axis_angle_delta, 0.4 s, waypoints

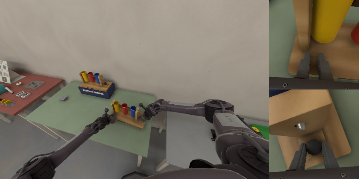R 527 -206 58, 32 24 -92, 62 -79 0, 28. L 640 27 38, 63 -46 -63, -59 -81 0, 14. Base. Camera 135 -25 798, 71 -21 -68, -28 -96 0

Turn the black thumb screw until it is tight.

right position: 0.0 0.0 -0.1; rotation: 0.00 0.27 -0.96 0.3; gripper: 1.9
left position: -0.2 0.1 -0.5; rotation: 0.63 0.78 0.00 0.7
base: 0.0 0.0 0.0
